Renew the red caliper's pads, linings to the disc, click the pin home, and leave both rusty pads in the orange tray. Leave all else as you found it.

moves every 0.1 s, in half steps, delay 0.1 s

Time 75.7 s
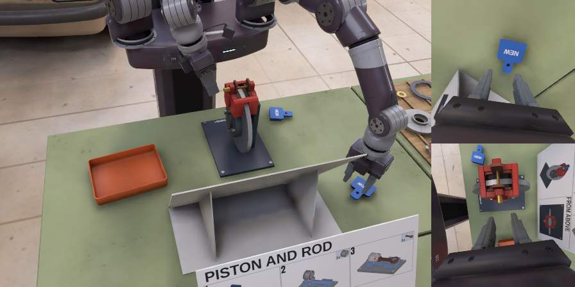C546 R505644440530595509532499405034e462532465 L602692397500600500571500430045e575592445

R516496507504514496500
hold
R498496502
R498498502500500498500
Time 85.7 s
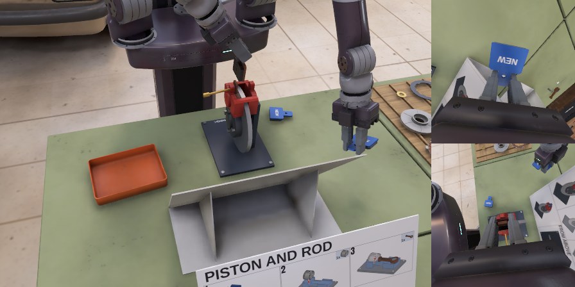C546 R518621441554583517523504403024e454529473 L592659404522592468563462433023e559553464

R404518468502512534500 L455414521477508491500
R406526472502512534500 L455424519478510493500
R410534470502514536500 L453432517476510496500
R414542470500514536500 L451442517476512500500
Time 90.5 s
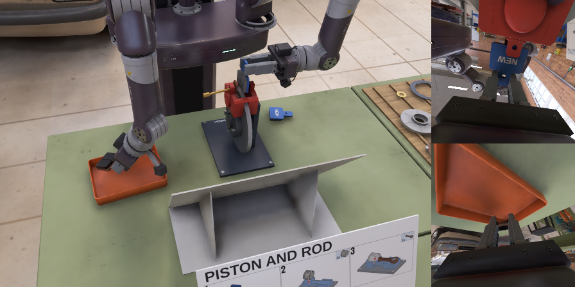C546 R439691411451584522459500409024e463576417 L523632445403500474526500403023e577564464

R500508500 L508504501
R498508502 L508504501
R498508502 L506504504
R500508502 L502506502
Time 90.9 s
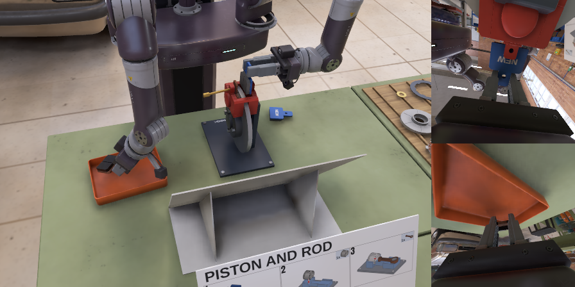C546 R439693410450584522459500409024e463578416 L525634445403500474526500403023e579565464

R500508502 L500508502
R500508502 L498510502
R498508502 L498510502
R498508502 L498508502
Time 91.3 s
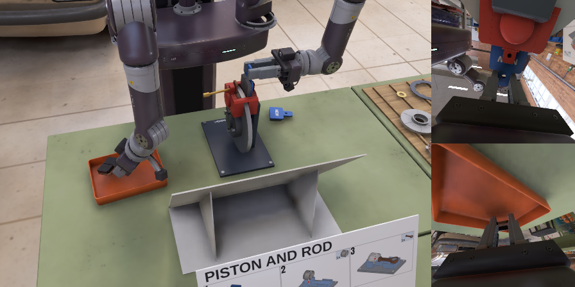C546 R440696410451584522459500409024e463580416 L526636445403500474526500403023e580568464

R500508502 L498508502
R500508502 L498510502
R498510502500500502500 L498510502
R498510502 L498508502
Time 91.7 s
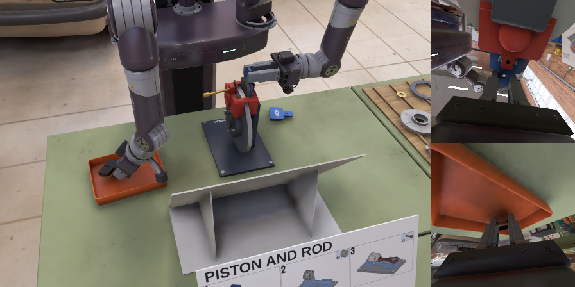C546 R439698410450584522459500409024e464583415 L526639445403500474526500403023e581571463

R500508502 L498508502
R500508502 L498510502
R498508502 L498510502
R498506500 L498508502
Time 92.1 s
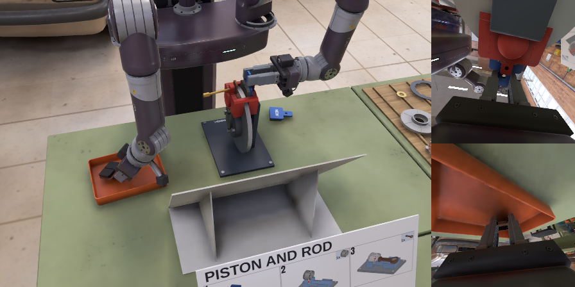C546 R440701411450584522459500409024e464585414 L526641446403500474526500403023e581573462

R498502500 L498508502
L498510502
R500498502 L500510502
R500498502 L500508502
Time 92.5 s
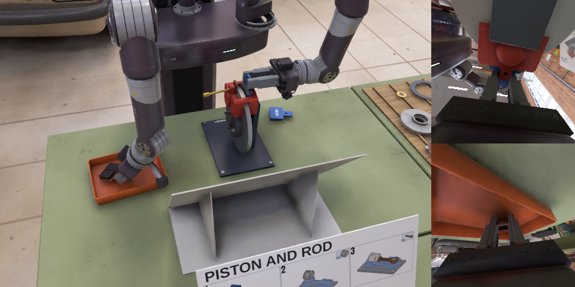C546 R439702410450584522459500409024e464586414 L526644446403500474526500403023e582576461

L498508502
L498508502
L498508502
L498506502
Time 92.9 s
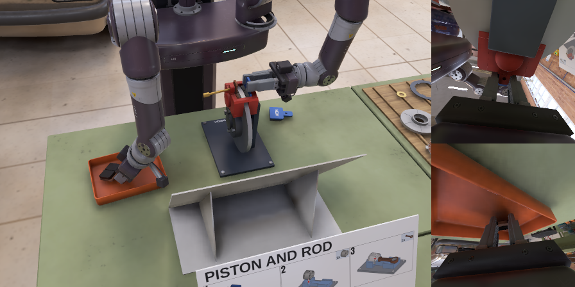C546 R439702410450584522459500409024e464586414 L526646446403500474526500403023e582577460

hold
L498502502
hold
hold
L498498502500500500500
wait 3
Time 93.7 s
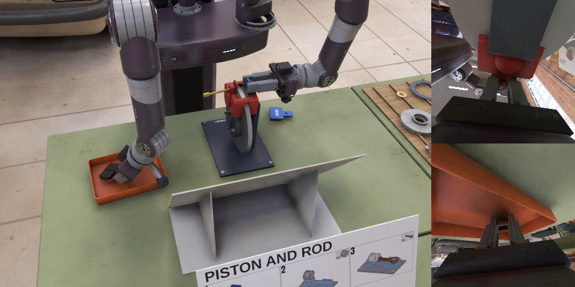C546 R439702410450584522459500409024e464586414 L526646446403500474526500403023e583578460

R498498502500500500514 L498498502500500500514
hold
hold
hold
R500492500 L504494502
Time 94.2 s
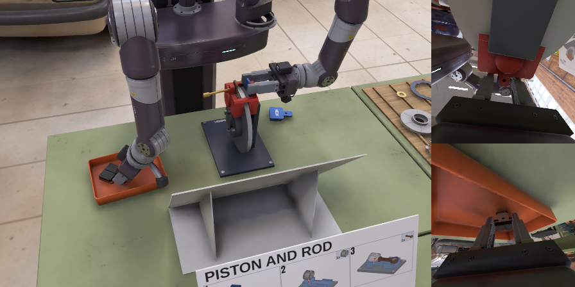C546 R439702411450584522459500409038e464586414 L525646446403500474526500403037e583578460

R502474500 L512482503
R508452501500500498500 L525470508504498498500
R518432505500498494500 L539464513508494495500
R531420510499494488500 L551468513514488495508
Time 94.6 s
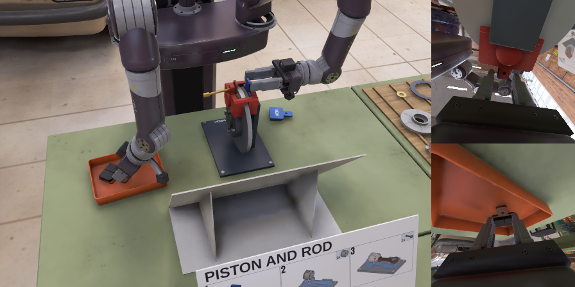C546 R441694410451584522460500408038e464576418 L530642446404502472528502404037e585571466

R545420519499490480500 L557486510522482497500
R558422524498488472500 L555502506526478496500
R564426528500486468500 L546514501526476496500
R566428532500486466500 L536520494526476498500
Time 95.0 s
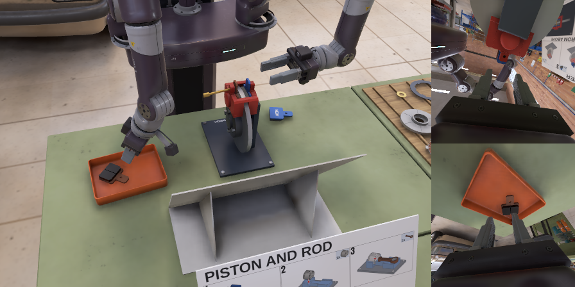C546 R452677414464592516468504405038e464556430 L542640448409511459542516411045e590566477

R566426532500486464500 L525524488526474500500
R568426532499484462500 L521528487526472500500
R568426534499484462500 L519530487526472500500
R568428534500486464500 L519530487524474502500
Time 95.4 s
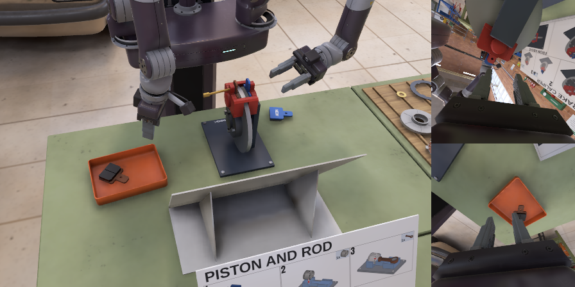C546 R467661421488599512482509402038e461541446 L548646445419520445558533426045e592567480

R570432533500484464500 L521530487526472502500
R570438533499484462500 L521530487526472500500
R570444533499484462500 L519530489526472500500
R570452533499484462500 L519530489526472500500
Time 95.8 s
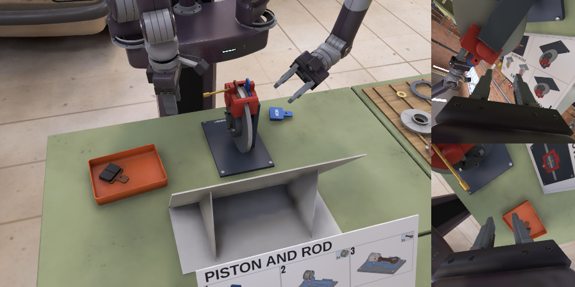C546 R480648428509599510494511401038e458534458 L553652443429529435570545444045e593567481

R570458533499484462500 L521530489526472500500
R570466531499484462500 L521530489526472500500
R570472533499484462500 L521532489526472500500
R570478533497484462500 L521532491526474500500
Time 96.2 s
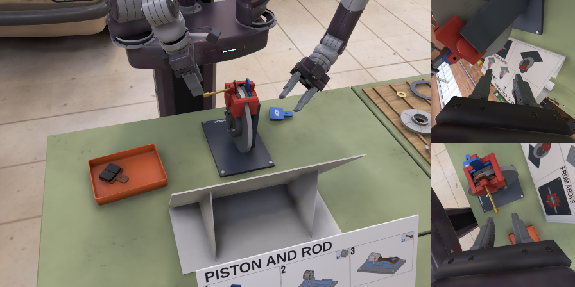C546 R496639435534593511509509401038e455532467 L558659440444541428578555470045e593567481

R570484533497484462500e508506497 L521530491526472502500
R564490532498484464500e513508487 L521530491526472502500
R550496525498488472500 L520532493526474500500
R531496516499492480500 L520528493522474501500
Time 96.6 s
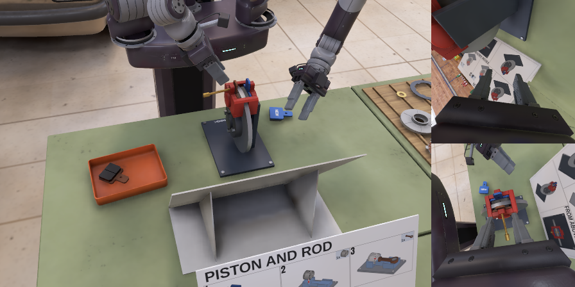C546 R513636443557580516524502403038e457534467 L564668437459556428580560502045e590566477

R513496509 L514520495518480499500
R502498504 L508512497512486499500
L504504500506494500500
hold
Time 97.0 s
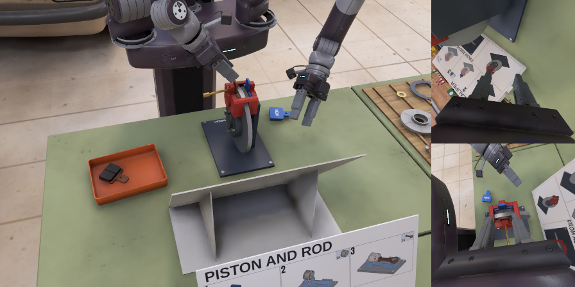C546 R516636444562577517527500404038e458534466 L567672436469564430578559519045e588566475

hold
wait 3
L496498500
hold
hold
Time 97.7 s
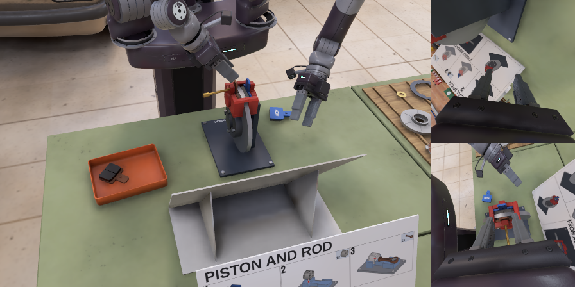C546 R516636444562577517527500404038e458534466 L567672436469565430578559520045e588566475

R500510502
R502522502
R504536504
R506544504
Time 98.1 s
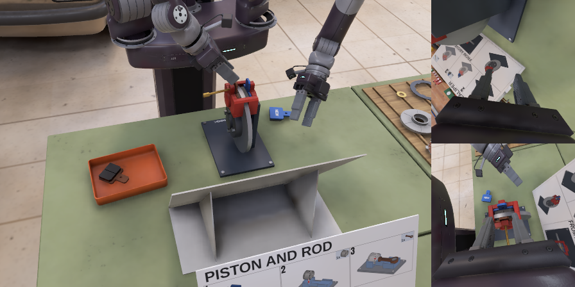C546 R517639444562577517527500404038e460537463 L567672436469565430578559520045e588566475

R504538504
R502528504
R500516502
R500506502
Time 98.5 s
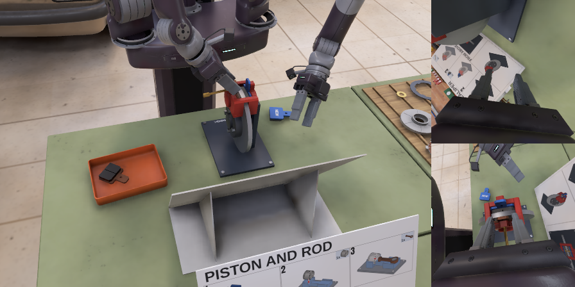C546 R518647445562577517527500404038e464541460 L567672436469565430578559520045e588566475

hold
R498500502502500500500
hold
R498498500500500500462
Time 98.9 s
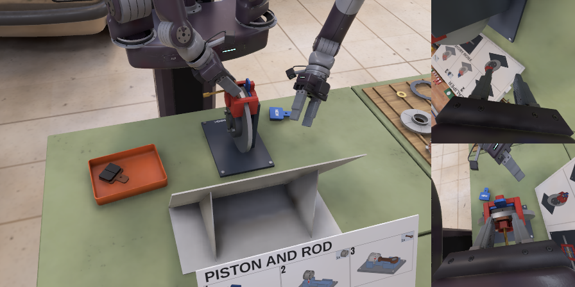C546 R518648445562577518527501404038e464541459 L567672436469565430578559520045e588566475

hold
hold
hold
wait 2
R498490502 L501498508506496496500
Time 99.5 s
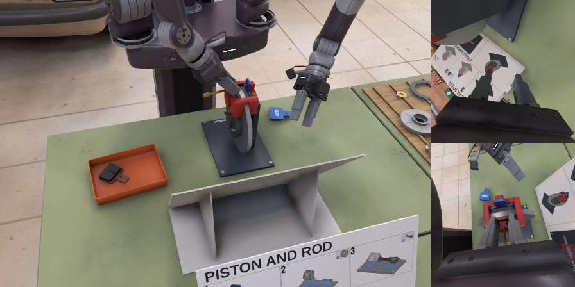C546 R518648445562577518527501404025e464541459 L567672436469565430578559520045e588566475

R496478502 L503498516512490493500
R496450502 L504496524519484491500
R496416502 L506494532525482488500
R494496504500500498500 L494496500494504502500
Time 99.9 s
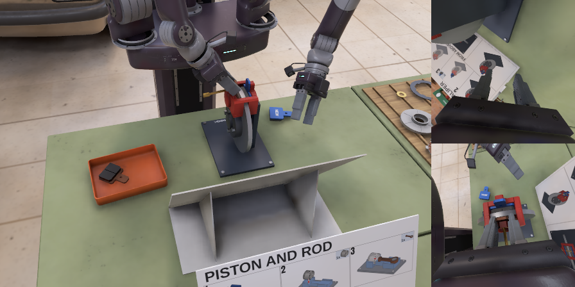C546 R519648445560578518527501404025e464541460 L568672438476572434579554530045e584561475

L491500485
hold
hold
hold
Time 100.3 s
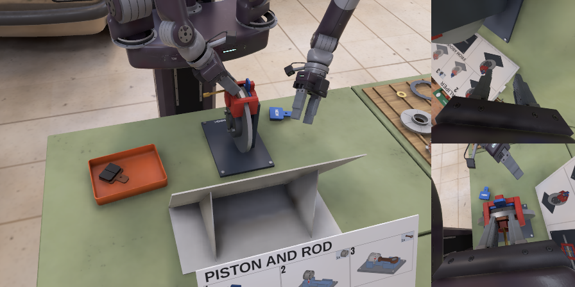C546 R519648445561578517527501404025e464541459 L568672438474570433579555528045e585563475

R496498502
hold
hold
hold
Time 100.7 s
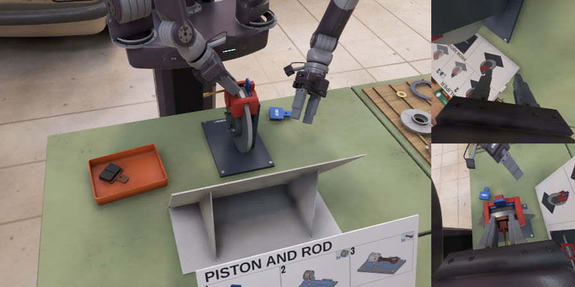C546 R518648445561578517527501404025e464541459 L568672438475570433579555528045e585563475

R498498502
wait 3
R498498502500500500510
R498498502500500500507
hold
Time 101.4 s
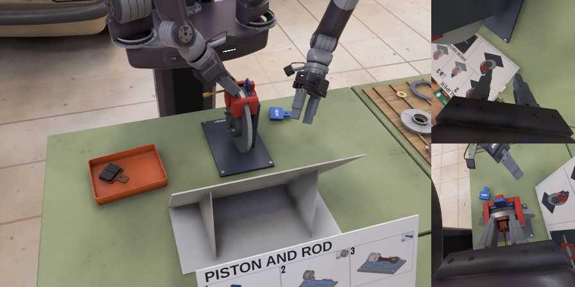C546 R519648445561578517527501404035e464541459 L568672438475570433579555528045e585563475

R498496502500500498500
R498494504500500496500
R498494506
R498494504500500498500
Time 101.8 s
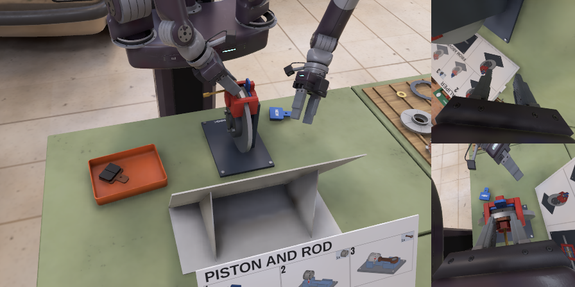C546 R519647445562577517527501404032e464541459 L568672438475570433579555528045e585563475

R500494502
hold
hold
R498500502500500500468
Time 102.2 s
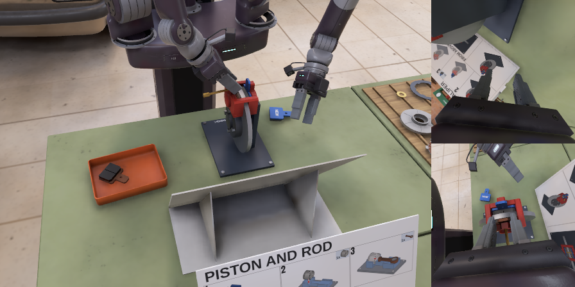C546 R519647445562576517527500404032e464541460 L568672438475570433579555528045e585563475

hold
hold
hold
hold
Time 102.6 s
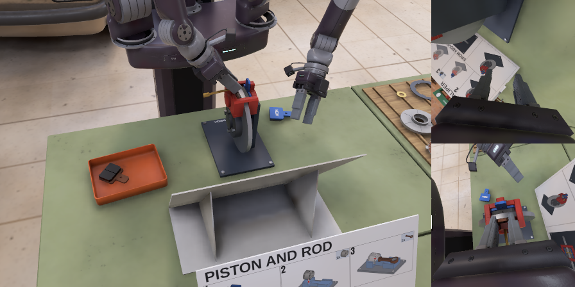C546 R519647445562576517526500404024e464541460 L568672438475570433579555528045e585563475

hold
R496490504 L498500504506496496500
R494478504 L499502508512490493500
R494454506 L497504512517486489500
R496432506 L497504516523480486500
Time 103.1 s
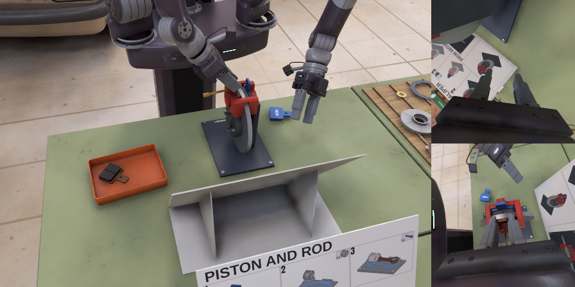C546 R519645445562577517526500404024e463539461 L568673438479573435579552533045e583561474

R496420504 L499504522527478486500
R492418503500500500500 L502504526527478488500
R482432495501502508500 L504504528527478490500
R467450486501504518500 L506502530528478492500
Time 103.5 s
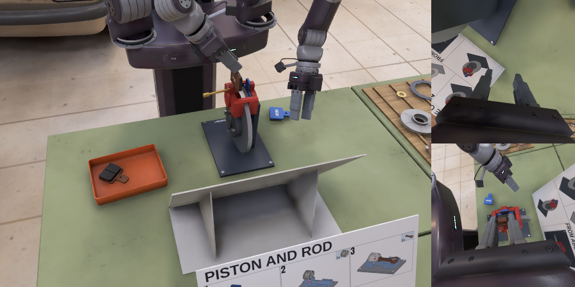C546 R517627446561578517526500404024e454530474 L568674443497587450575535556045e570554471

R450472475502506528500 L508500534528478492500
R438488472502508534500 L511500537530478492500
R432502470500508536500 L511500541530478494500
R434510472501508538500 L509498545528478498500
